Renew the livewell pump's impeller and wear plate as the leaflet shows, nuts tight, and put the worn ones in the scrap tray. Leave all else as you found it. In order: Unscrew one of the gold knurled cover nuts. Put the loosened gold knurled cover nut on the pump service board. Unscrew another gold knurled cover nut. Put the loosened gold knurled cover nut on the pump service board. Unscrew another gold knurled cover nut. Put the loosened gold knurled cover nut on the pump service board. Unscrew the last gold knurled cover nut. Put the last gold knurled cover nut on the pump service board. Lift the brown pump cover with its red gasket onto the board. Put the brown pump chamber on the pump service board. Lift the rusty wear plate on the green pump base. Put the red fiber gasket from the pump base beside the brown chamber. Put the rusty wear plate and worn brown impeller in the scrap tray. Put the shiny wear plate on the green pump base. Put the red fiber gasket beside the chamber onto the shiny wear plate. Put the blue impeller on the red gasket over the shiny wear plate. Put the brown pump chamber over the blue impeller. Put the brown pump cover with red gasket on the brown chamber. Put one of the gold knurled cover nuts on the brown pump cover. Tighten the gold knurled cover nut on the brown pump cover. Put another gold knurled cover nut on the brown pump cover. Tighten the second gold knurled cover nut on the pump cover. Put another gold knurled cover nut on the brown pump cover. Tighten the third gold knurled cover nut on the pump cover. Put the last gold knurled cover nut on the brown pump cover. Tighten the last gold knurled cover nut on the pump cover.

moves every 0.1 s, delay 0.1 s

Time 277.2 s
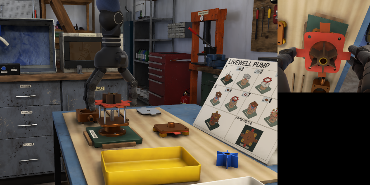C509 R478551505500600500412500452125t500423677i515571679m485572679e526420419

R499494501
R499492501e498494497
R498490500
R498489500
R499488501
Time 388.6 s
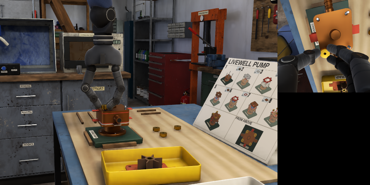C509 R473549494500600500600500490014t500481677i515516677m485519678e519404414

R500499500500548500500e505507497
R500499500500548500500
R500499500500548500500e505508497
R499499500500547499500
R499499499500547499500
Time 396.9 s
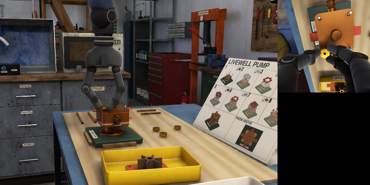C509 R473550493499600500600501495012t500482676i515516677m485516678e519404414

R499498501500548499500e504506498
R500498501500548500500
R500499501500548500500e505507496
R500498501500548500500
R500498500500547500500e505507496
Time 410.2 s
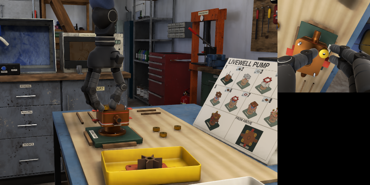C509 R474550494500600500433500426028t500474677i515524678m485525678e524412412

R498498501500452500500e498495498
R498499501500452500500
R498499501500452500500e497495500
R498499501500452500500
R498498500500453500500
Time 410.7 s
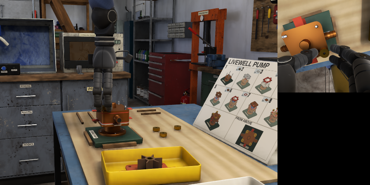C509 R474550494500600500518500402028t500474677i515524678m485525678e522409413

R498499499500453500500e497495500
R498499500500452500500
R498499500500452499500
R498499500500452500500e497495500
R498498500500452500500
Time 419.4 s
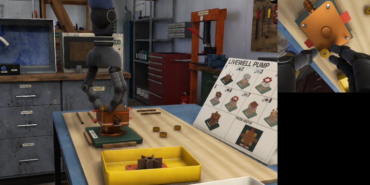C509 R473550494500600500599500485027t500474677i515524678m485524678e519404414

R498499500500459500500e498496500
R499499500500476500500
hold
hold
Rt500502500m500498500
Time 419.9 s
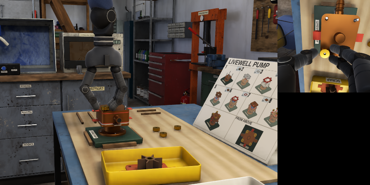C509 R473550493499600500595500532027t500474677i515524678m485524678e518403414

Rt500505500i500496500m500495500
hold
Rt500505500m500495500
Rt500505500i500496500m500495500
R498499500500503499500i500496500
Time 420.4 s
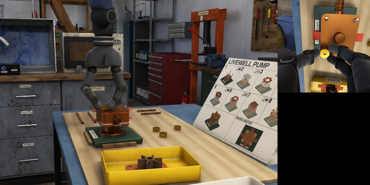C509 R473550493499600500595500532016t500480677i515520678m485518678e518403414

R498499500500520499500t500499500m500499500
R499499501500538500500t500502499i500501500m500498499e504507498
R499499502500546501500t500505498i500499499m500495498
R499499501500547500500t500509497i500497499m500493498e505508497
R499499501500547500500i500496499m500493498
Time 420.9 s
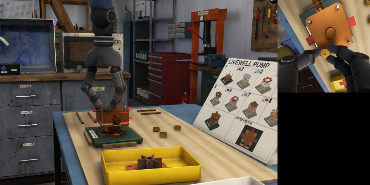C509 R473550494500600500595500468014t500481677i515518677m485517678e520406414

R499499501500548500500e505507497
R500499501500548500500
R500499500500548499500
R500499500500547500500t500508497e504507497
R500499500500547500500
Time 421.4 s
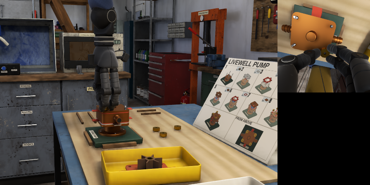C509 R474550494500600500533500406013t500482677i515517677m485516678e522409413

R500499499500548500500
R499499499500548500500e505507496
R499499499500547500500
R499499499500547500500
R499499499500548500500e503506497
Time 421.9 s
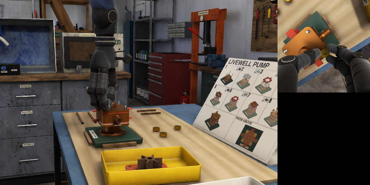C509 R474550494500600501447500415013t500482677i515517677m485516678e525413411

R498499498499547500500
R498499498499547500500
R498499499500548500500e504508496
R498499498500548500500
R497499498500548500500e504506497
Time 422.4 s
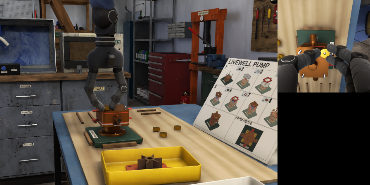C509 R474550493500600500401500489012t500481677i515516677m485516678e526416410

R497499499500547500500
R497499499500547500500
R497499499500548500500e503507497
R497499499500548500500
R496499500500547500500i500498499m500495498e503507499
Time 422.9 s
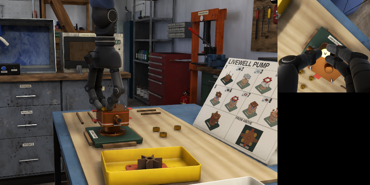C509 R474550493500600500430500571006t500486674i515515677m485514677e527418410

R496501501500547500500t500503500m500497499e504507500
R497501502500547500500t500502500e504508499
R497504500500548501500t500502500m500497499
R497504500500548501500e505510498
R498504500500547500500t500502500i500499500m500497499e504508500
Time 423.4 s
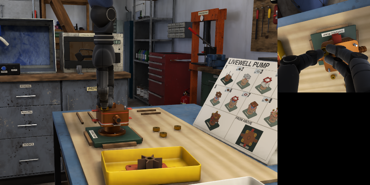C509 R474549493500600500513500599002t500489673i515514676m485513677e529421410

R498504501500541500500e504509500
R498504501500524500500
hold
R499504501500501500500
hold
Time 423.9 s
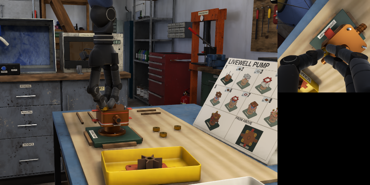C509 R473549493500600500549500587002t500489673i515514676m485513677e529422410

Rt500501500m500497499
Rt500496502i500503501m500502500
Rt500488503i500509502m500509501
Rt500484503i500512502m500513501
Rt500482504i500512502m500514502
R498501499t500482504m500508501
R498496500t500492501i500502500m500503500
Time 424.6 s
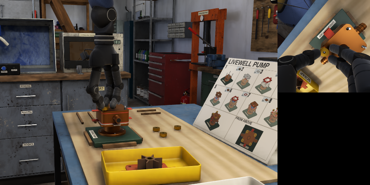C509 R473550493500600500550501587029t500474676i515525678m485525678e529423410

R498491500t500499500
R498489500t500503500
R498487500
R499487501
R499492501
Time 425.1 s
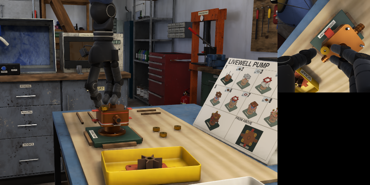C509 R473545493500600500549500587032t500472677i515526678m485527678e528419408

hold
hold
hold
R506495507500483500500e498496498
R514492514500466500500e497493499
R521491519500461500500e497494501
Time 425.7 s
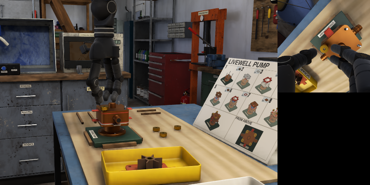C509 R475543495500600500533500594032t500472677i515526678m485527678e527417408

R525492521500461499500e497496503
R527494523500460499500e493489507
R527496523500460499500e491486510
R527498523500460500500e493490511
R526501522500459500500e496496512
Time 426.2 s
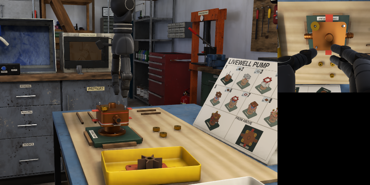C509 R490540507499600500460500592032t500472677i515526678m485527678e523411413

R526503521500459499500e497498513
R526506521501459499500e497499515
R524510521501458499500e497501517
R524512520501457499500e496502519
R523517519500457499500e497504521
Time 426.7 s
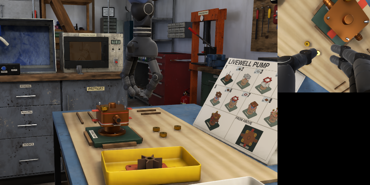C509 R504544519499600500407499536032t500472677i515526678m485527678e520410422

R522522518500457499500e498507523
R518529515501456499500e498510523
R514536512501454499500e499512523
R509536508501453499500e498511522
R504529504501454499500e497506518
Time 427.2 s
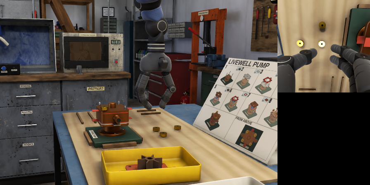C509 R515560527499600499411499454032t500472677i515526678m485527678e518414435

R500520501501465499500e499507512
R498512500501484500500e505512503
R498507499e508515499
hold
hold
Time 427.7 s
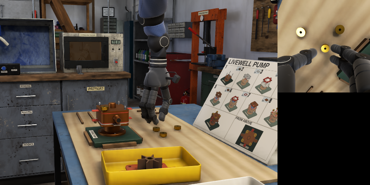C509 R516569528499600500436500423032t500472677i515526678m485527678e519417437

R498499501500500499500
hold
hold
R499509499e509518499
R499518498e516531496
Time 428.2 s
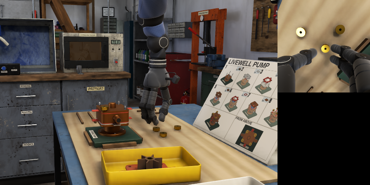C509 R516569528500600500436500423032t500472677i515526678m485527678e520420437

R499517498e515530496
R500509499e510521497
R498504501e508516497
R498502500e506515499
Re504510499
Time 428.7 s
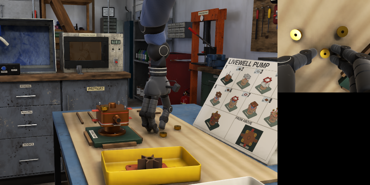C509 R516576527500600500436500423032t500472677i515526678m485527678e526430435

hold
hold
hold
Rt500506500i500495500m500492500
Rm500490500
Rt500506500i500495500m500495500
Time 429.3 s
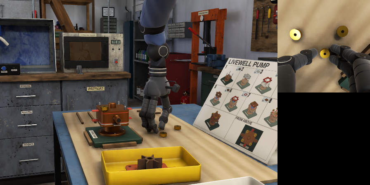C509 R516576527500600500436500423024t500476677i515523678m485521678e526430435

R498500500t500506500i500495500m500496500
Ri500495500
Rt500503499i500498500
Rt500505498i500498499m500495499
hold
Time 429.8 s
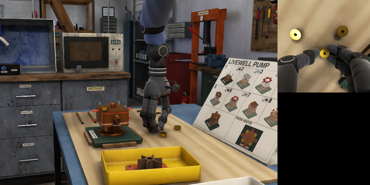C509 R516576527500600501436501423017t500479677i515518678m485519678e526430434

hold
R499499500
R499497500
R499493501
R498490501
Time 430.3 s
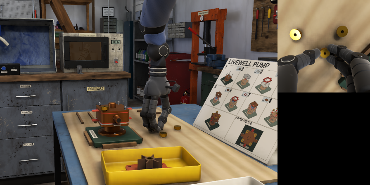C509 R516575527500600500436500423014t500481676i515518677m485518678e526430434

R498488501
R498488500
R499490500
R499494501
hold
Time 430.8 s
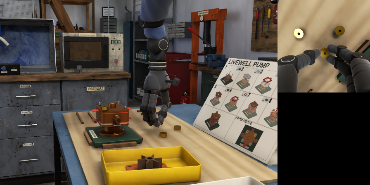C509 R516570527500600500436500423014t500481676i515518677m485517678e525427433

hold
hold
R498495500
R498491500500497500500
R497485499500480500500
R494479499499461500500e488475503
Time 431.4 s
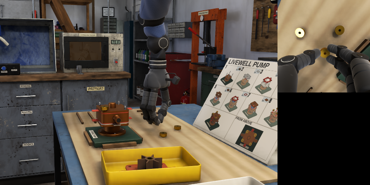C509 R516568527500600500441500419014t500481676i515518677m485517678e524424432

R488472498499452500500e482465503
R481468496500449500500e480463500
R476468495500447500500e480463498
R474471494500445500500e478464499
R472475493499445500500e478467500
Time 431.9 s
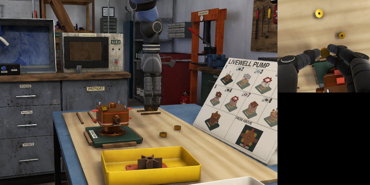C509 R507553525501600500530500405014t500481676i515518677m485517678e513403432

R470476493499445500500e477469500
R468478493499445501500e476470500
R466480493499445501500e476471501
R467483493499447501500e478475501
R469488493500449501500e479479503
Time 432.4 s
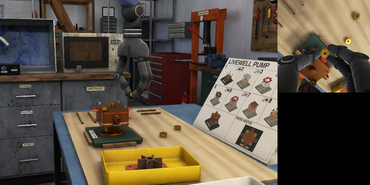C509 R491542520501600500598499478014t500481676i515518677m485517678e499385432

R476497495500453501500e484487506
R484504497500460500500
R492508499499476500500
R497507500500491500500
R499505501
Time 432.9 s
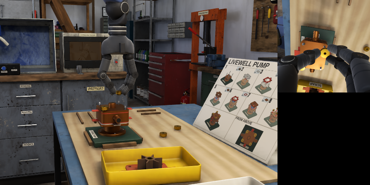C509 R482543518500600500589500545014t500481676i515518677m485517678e493381436

R499504500
R498503500
hold
R498500501
hold
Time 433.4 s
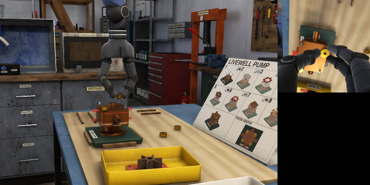C509 R482545518500600500589500545014t500481676i515518677m485517678e494383436

hold
hold
R499500500
R499502501
R499503501
R499502501
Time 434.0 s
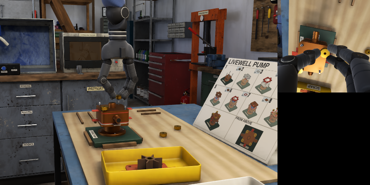C509 R482546518500600500589500545014t500481676i515518677m485517678e495383437

R499502500
R498502500
R498502500
R499501501
hold
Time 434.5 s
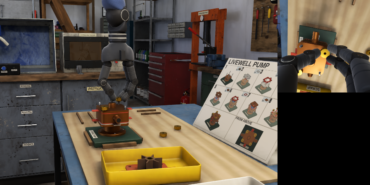C509 R482548518500600500589500545014t500481676i515518677m485517678e495384438

R499500500
hold
hold
R499500501
R499502501
R499503501
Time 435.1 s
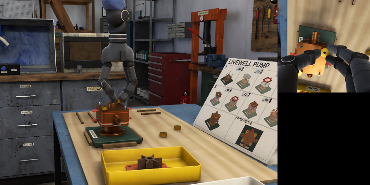C509 R482548518500600500589500545012t500482676i515517677m485516678e495385438

R499503501500503500500
R499503501500520500500e522521493
R499502501500539500500t500503500i500499500m500498500
R499502501500548500500m500497499
R499502502500550500500t500504499i500498500
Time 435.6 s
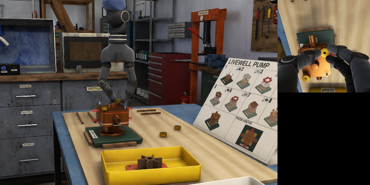C509 R482549518500600500600500498012t500482676i515517677m485516678e503392435

R499502502500549500500
R499502501500549500500e513516497
R500502501500550499500t500503499
R500502501500550499500
R500502500500550500500e513516497
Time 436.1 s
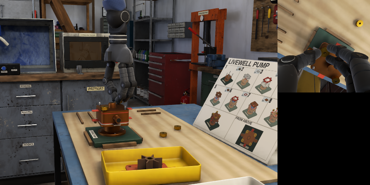C509 R482549519500600500559500419011t500483676i515517678m485516678e510400432

R500502500500550500500
R500502500500550500500
R500502500500550500500e510515497
R500502499500549500500
R500501499499549500500
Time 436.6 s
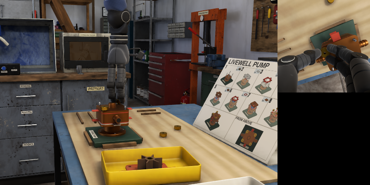C509 R483549519500600501470501405011t500482676i515517678m485516678e516406429

R500502499499550500500e510516498
R499502498500550500500
R499502498500550500500e509515498
R499502498499549500500
R498502498499549500500
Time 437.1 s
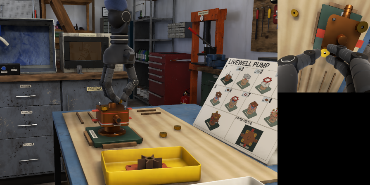C509 R483549519500600500406500467011t500482675i515517678m485516678e521413428

R498502498500549500500e508515498
R498502498500550500500
R497502499500549500500
R497502499500547500500e503508501
R497502499499545500500e500502502
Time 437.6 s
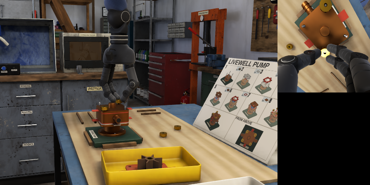C509 R483549518500600501416500554011t500483675i515517678m485516678e524419426

R497501500500545500500
R497502500500546500500e507512498
R497502499500547501500
R497502500500547500500e507513499
R497502501500547500500
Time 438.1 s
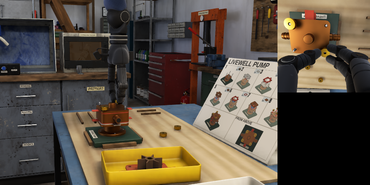C509 R483549518500600500486500599011t500483675i515517678m485516678e526423426

R497501501500547500500e506514499
R497502501500548500500
R498502501500535500500e504511500
R498501501500516500500
hold
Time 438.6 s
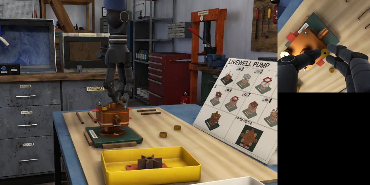C509 R482549518500600500551500586012t500482675i515517678m485516678e528427426

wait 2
Rt500502500m500498499
Rt500501500i500499500m500499500
Rt500499500i500501500m500501500
R498502500500497500500t500497500i500503500m500503500
R499502500500480500500t500496500i500505500m500504500
R499500500500462500500t500495500i500506500m500506500e498493499
R499498500500454500500t500496500m500505500
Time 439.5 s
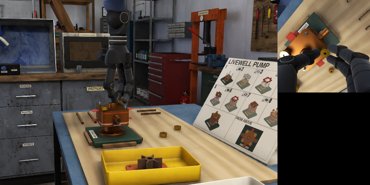C509 R482550518500600500532500595019t500479676i515520678m485520678e527426426

R499498500500453500500e496490499
R499500500500453500500t500498500
R500499501500453500500i500501500e496491500
R500499501500453500500t500499500
R499499501500453500500t500499500e495490501
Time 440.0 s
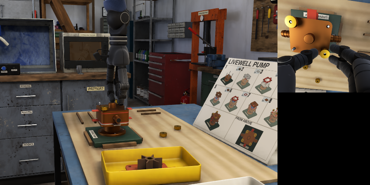C509 R483550518500600500447500585027t500475676i515524678m485524678e525420427

R499499501500453500500t500500501
R499498501500453500500m500501500e494490502
R499499501500453499500
R499499501500453499500e494489503
R499499501500453500500
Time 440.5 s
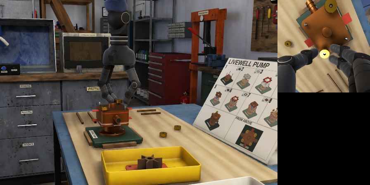C509 R483550518500600500401500511027t500475677i515524678m485524678e521414428

R499499501500453500500e493490502
R499499501500452500500
R498498502500451500500e492489504
R498499502500451500500
R499499501500451499500e492489505
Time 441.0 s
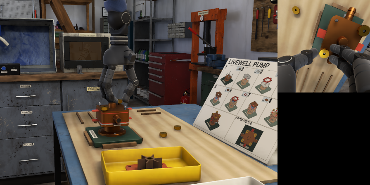C509 R483550519500600500430500428027t500475677i515524678m485525678e516407430

R499499500500450500500
R498499501500450500500e490488505
R498499501500451500500
R497498501500451500500
R498499500500451500500e490489505
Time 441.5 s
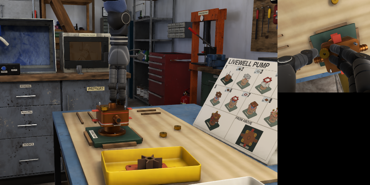C509 R482550519500600500517500401027t500475677i515524678m485524678e511400432

R498499500500451500500
R497499500500451499500
R497499500500450500500e489489505
R498499499500451500500
R499498500500451500500
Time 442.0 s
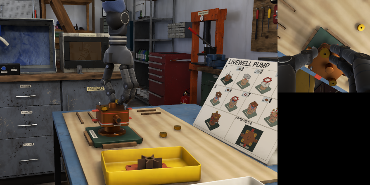C509 R482550519500600500589500455027t500475677i515524678m485524678e504393435

R498499499500451500500e488489507
R498499500500451500500
R499499500500452500500
R499499500500464500500
R499499500500483500500
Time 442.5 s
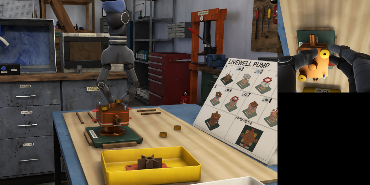C509 R482550518500600500590500543027t500475677i515524678m485524678e498387438

hold
R499499500
Rt500501500
Rt500505500i500496501m500492501
Rt500505500m500491501
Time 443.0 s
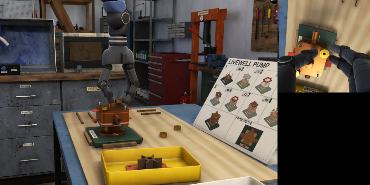C509 R482550518500600500587500550026t500475677i515524678m485524678e497387438

Rt500505500i500495500m500495500
Rt500505500i500494500m500496500
Rt500502499i500498499m500497499
Rt500504498i500498499m500495498
R498499501500513499500e514513495
